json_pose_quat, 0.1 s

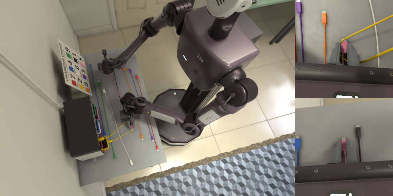R 415 -446 17, -14 -60 -79, -97 23 0, 10. L 466 26 30, 16 44 -88, 94 -33 0, 14. Base. Camera 566 312 1255, -21 -30 -93, -88 48 4
{"right": {"position": [0.415, -0.446, 0.017], "rotation": [0.257, 0.587, -0.741, 0.201], "gripper": 0.010}, "left": {"position": [0.466, 0.026, 0.030], "rotation": [0.140, -0.792, -0.561, -0.198], "gripper": 0.014}, "base": [0.000, 0.000, 0.000]}

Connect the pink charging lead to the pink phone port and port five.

{"right": {"gripper": 0.000}, "left": {"position": [0.447, 0.030, 0.033], "rotation": [0.143, -0.791, -0.561, -0.198], "gripper": 0.008}}
